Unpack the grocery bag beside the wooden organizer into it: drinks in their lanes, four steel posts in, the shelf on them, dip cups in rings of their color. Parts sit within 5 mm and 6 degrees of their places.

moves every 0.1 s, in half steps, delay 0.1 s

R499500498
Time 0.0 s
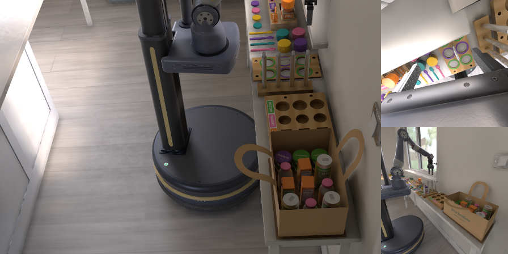C545 R586804690500600500483500401110e511706696

B500498500
B499491502
B497482504
B496474505
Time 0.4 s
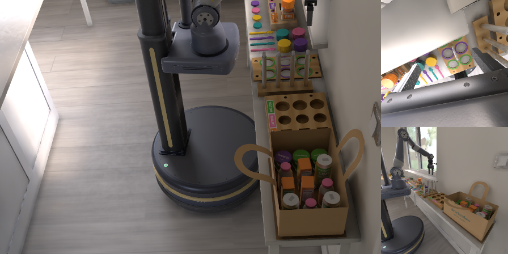C545 R586805689500600500483500401110e511706694

B495465507
B495458508
R497498499 B494452510
B493446511
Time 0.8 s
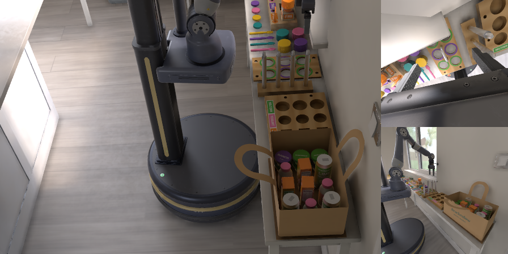C545 R580804673500600500486500401110e505706676

B492440512
B491436512
B491434513
B491433514
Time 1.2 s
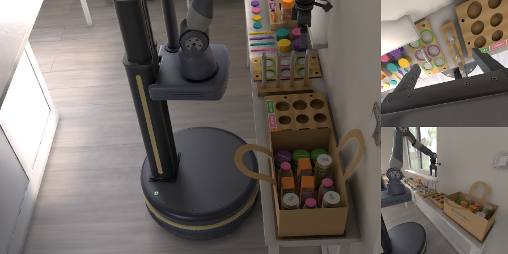C545 R573804653500600500489500401110e499706658

B491432514
B491432513
B492434513
B492436513
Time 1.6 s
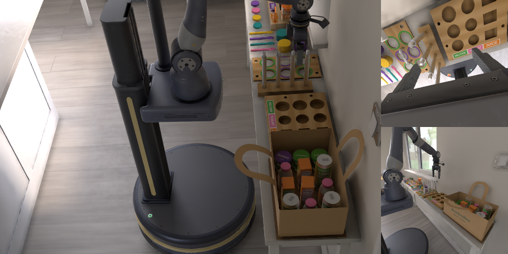C545 R566804626500600500494500400110e491706623

B492441512
B493446511
B494451510
B494458508
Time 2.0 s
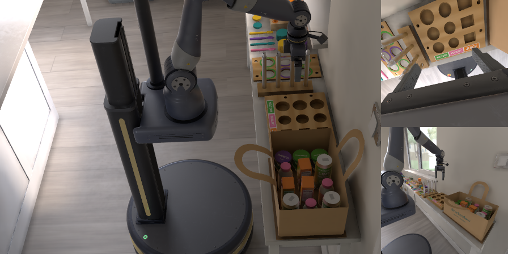C545 R561804608500600500497501400110e487706606

B495466507
B496475505
B498482504
B499491502
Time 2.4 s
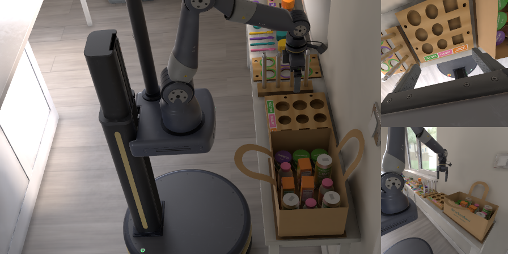C545 R559804596500600501499501400110e484706590

hold
hold
hold
hold
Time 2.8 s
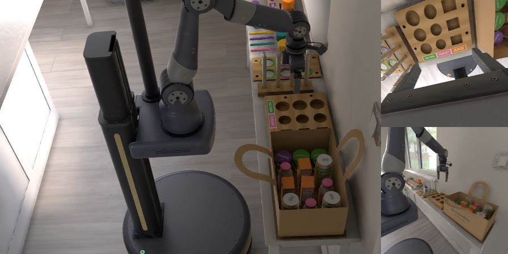C545 R559804596500600500499500400110e484706589

R499498494
R495494475
R490488452
R485482420
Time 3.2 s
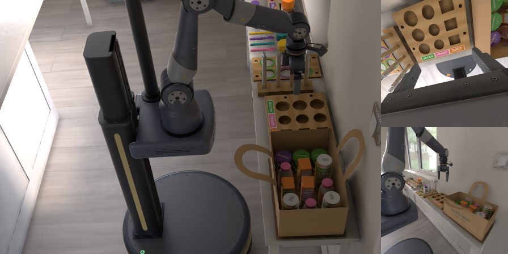C545 R558803590500600500499500400110e483705588

R482478395
R479476382
R479474378
R480474379
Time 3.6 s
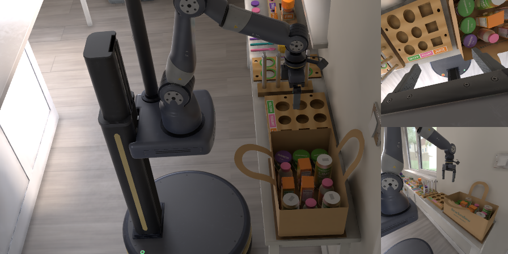C545 R554798566501600501499501400110e478704582

R481474377
R481474377
R481474377
R480474384
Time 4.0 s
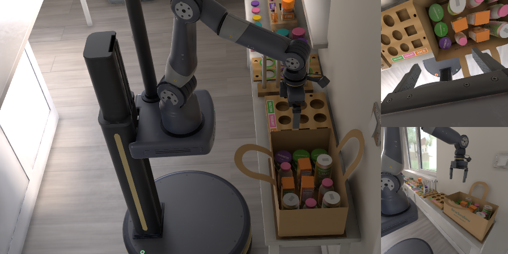C545 R550793542501600501499501400110e478704577

R483476392
R487482415
R491490445
R494494474
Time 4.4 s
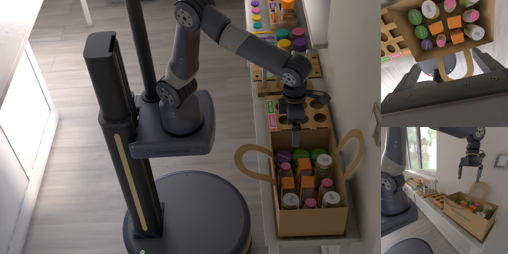C545 R547788520501600501499501400110e481707569

hold
hold
hold
hold
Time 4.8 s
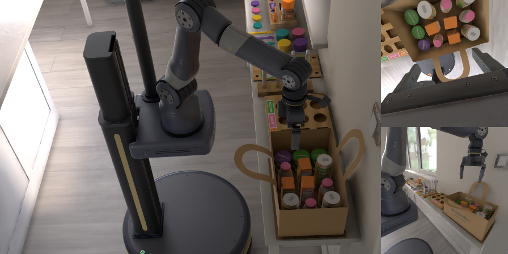C545 R547788519501600500499500400110e481707568

hold
R519512505500500500492
R540528513501500497476
R565546520500500493500
R580560522499500491476
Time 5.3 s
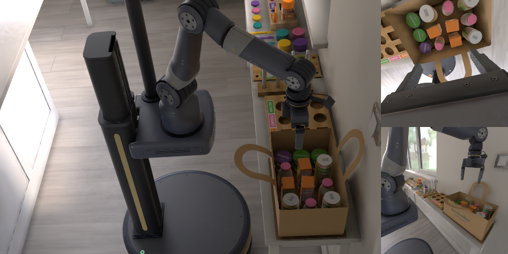C545 R553793521502600500499500400092e487709567

R586576524499500491500
R579586523499500491486
R562592519499500491500
R546594515
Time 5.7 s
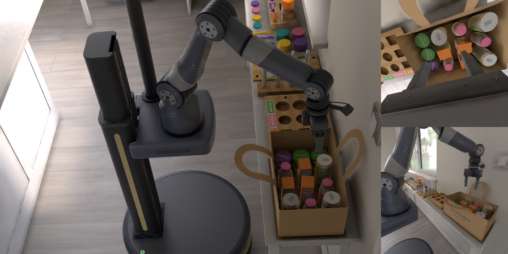C545 R571810526508600500499500400065e500716563

R523574507
R508550502
R501524502
R498508501499500498500
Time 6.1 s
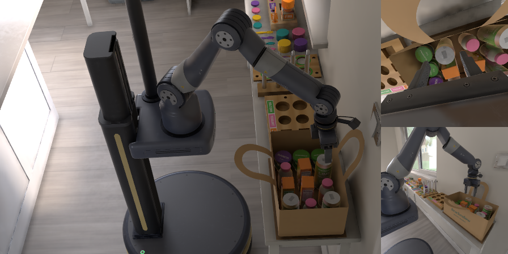C545 R576825528509600500499500400065e507721561

hold
hold
hold
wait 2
R497496499
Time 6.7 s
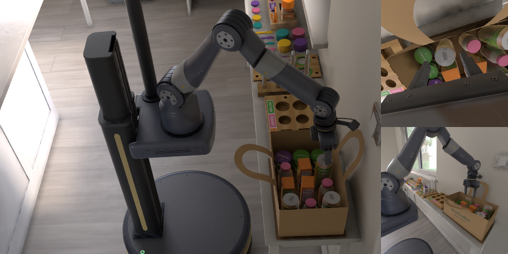C545 R576825528510600499499500400065e506721561

hold
R498498501
R498500501
hold
R498510501
R497528502
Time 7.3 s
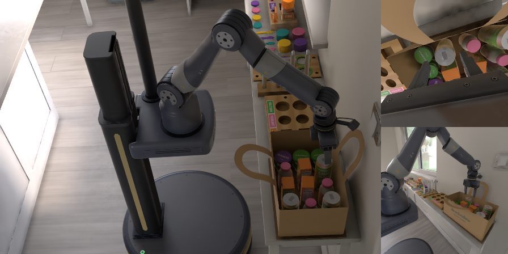C545 R575825528510599499499499400065e507721561

R497544502
R497556499
R499552498
R500538500
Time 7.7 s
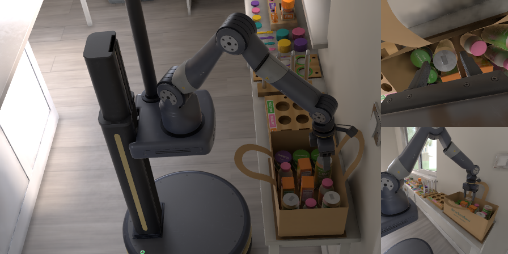C545 R575836528510600500499500400065e511725558

R498520501
hold
hold
R498498501502500499485
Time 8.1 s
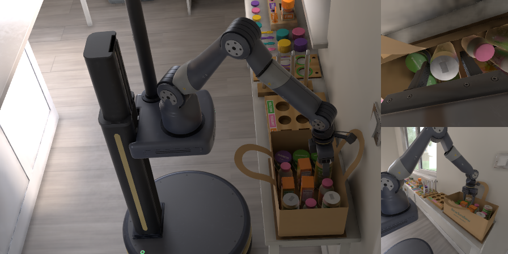C545 R575840528510600499499500400065e512726558

hold
R497500499500500500500
hold
hold
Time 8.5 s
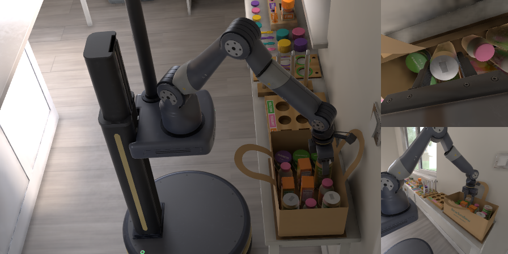C545 R575839528510599500499500400053e512726558

R498500501500500500496
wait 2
R500476500
R500446500500500500505
R500412500
R500386500
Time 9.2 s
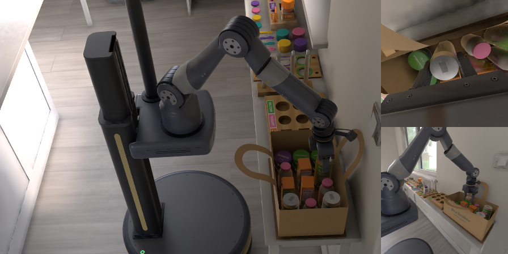C545 R575832528510600500499500400053e508722560

R499376503
R501376509
R503384528
R505400553
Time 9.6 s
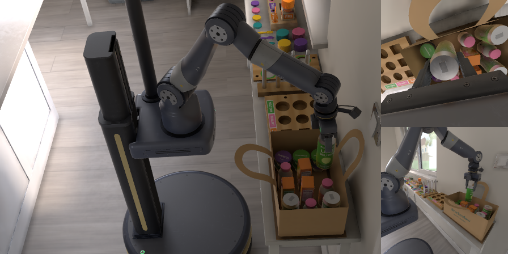C545 R576805529510599500499500400053e499714566

R508434581
R511464605
R512494618500500500500
R512512618
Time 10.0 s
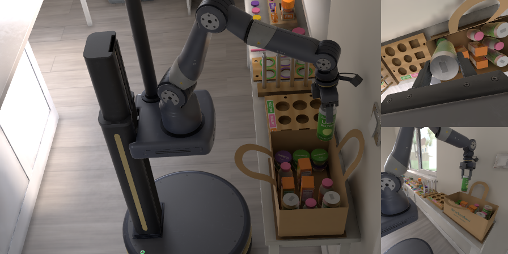C545 R578793549510599500499500400053e495710576

R512520618
R512524618
R512528618
R512530618
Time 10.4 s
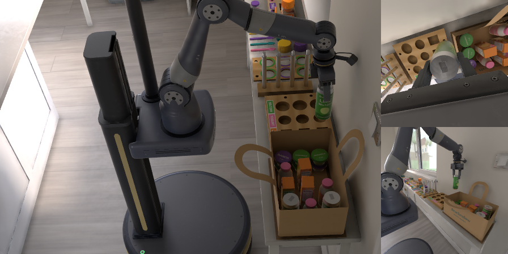C545 R580798572510599500499500400053e495710582

R514534617
R513540616
R511550609
R510560603
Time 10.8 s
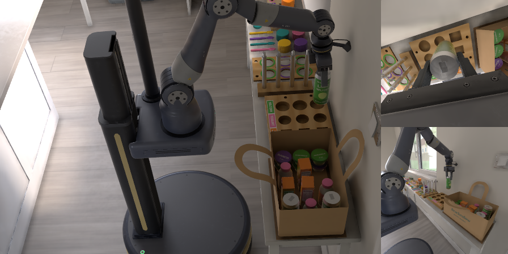C545 R583806599510600500499500400053e500713591

R510572587
R508578569
R504568542
R500548516
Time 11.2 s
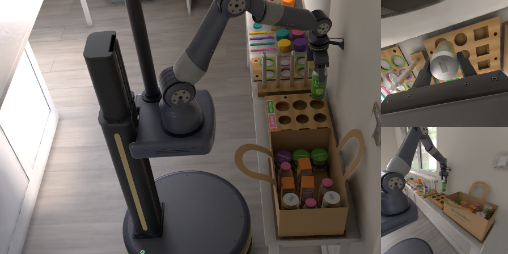C545 R585824620510600500499500400053e511721602

R498526501
hold
hold
hold
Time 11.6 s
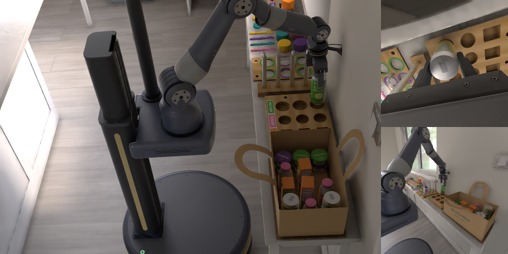C545 R586829621510600500499500400053e513722602

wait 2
R499500498
R499506498
R499514498
R497518499
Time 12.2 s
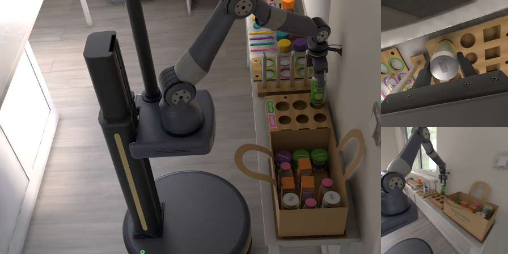C545 R586830621510600500499500400053e514723602

R497520499
R497522499
R499524498
R499520498
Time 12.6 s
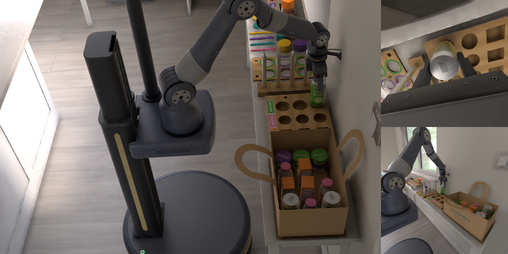C545 R586836621510600500499500400053e516725603

R499510498499500498500
R496502498
hold
hold
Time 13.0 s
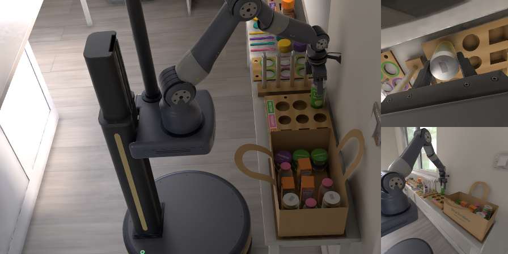C545 R586838621511599500499500400053e516726603

R499500498500500500510
R499500498500500500508
hold
hold
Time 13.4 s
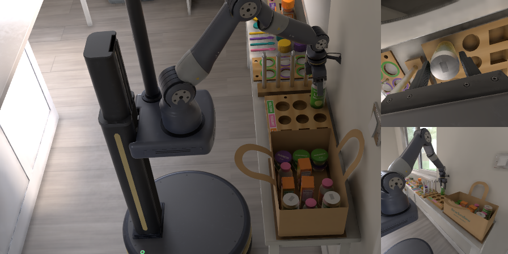C545 R586838621511599500499500400061e517726603

hold
hold
hold
R497476499
R498450497
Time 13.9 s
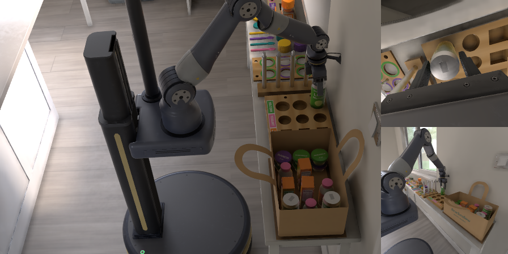C545 R586838621510599500499500400061e516725603

R494428485500498500500
R487420466499496503500
R477428434499492503500
R468446407501490502500
